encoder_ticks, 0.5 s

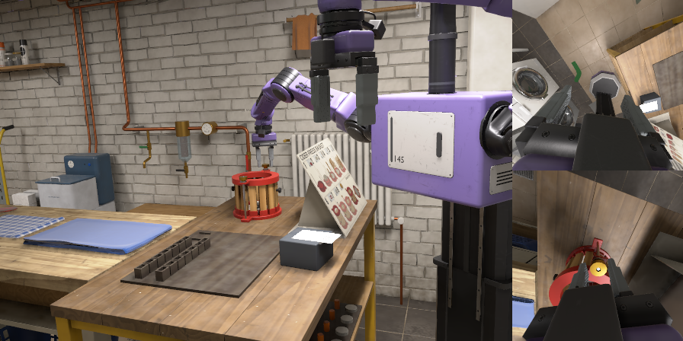R joints 139 52 -89 65 67 -82 30, 92 -804 174, 0 0 -100, -91 41 0, 38. L joints 149 22 39 70 4 -117 65, 536 210 436, 0 0 -100, 0 -100 0, 94. Torso joints 829. Base. Camera 1006 772 494, -48 -86 -19, -87 49 -6
3631,2642,1033,2789,2816,1113,2386,38,3747,2299,2497,2848,2095,716,2785,94,829,0,0,2048

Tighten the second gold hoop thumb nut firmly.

3708,2642,1040,2788,2716,1144,1615,38,3747,2298,2497,2846,2096,714,2785,94,829,0,0,2048
